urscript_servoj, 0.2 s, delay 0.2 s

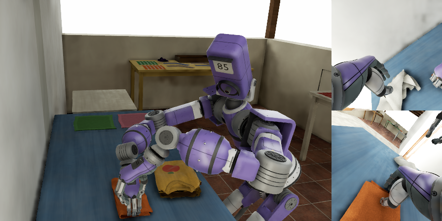R joints 104 12 -85 70 97 -55 -39, 535 111 825, 0 2 -100, 1 100 2, 32, tips 15 24 124, 21 70 125, 4 71 125, -13 71 121. L joints 129 64 -88 103 73 -70 41, 579 290 1012, 0 0 -100, -100 1 0, 24, tips 15 -27 124, 21 -66 125, 4 -66 125, -13 -67 122. Torso joints 371. Base. Camera 715 1058 1560, -27 -91 -32, -96 27 5
servoj([1.8115, 0.2014, -1.4756, 1.2238, 1.6931, -0.9569, -0.6885]) # right
rq_move(171) # right
set_thumb([0.015, 0.024, 0.124]) # right
set_index([0.021, 0.070, 0.125]) # right
set_middle([0.004, 0.071, 0.125]) # right
set_ring([-0.013, 0.071, 0.121]) # right
servoj([2.2601, 1.1252, -1.5311, 1.7900, 1.2729, -1.2250, 0.7077]) # left
rq_move(191) # left
set_thumb([0.015, -0.027, 0.124]) # left
set_index([0.021, -0.066, 0.125]) # left
set_middle([0.004, -0.066, 0.125]) # left
set_ring([-0.013, -0.067, 0.122]) # left
set_torso([0.371])
set_base([0.000, 0.000, 0.0000])

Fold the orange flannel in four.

servoj([1.8026, 0.1989, -1.4770, 1.2171, 1.6888, -0.9511, -0.6945]) # right
set_middle([0.004, 0.070, 0.125]) # right
set_ring([-0.013, 0.070, 0.121]) # right
set_thumb([0.015, -0.027, 0.125]) # left
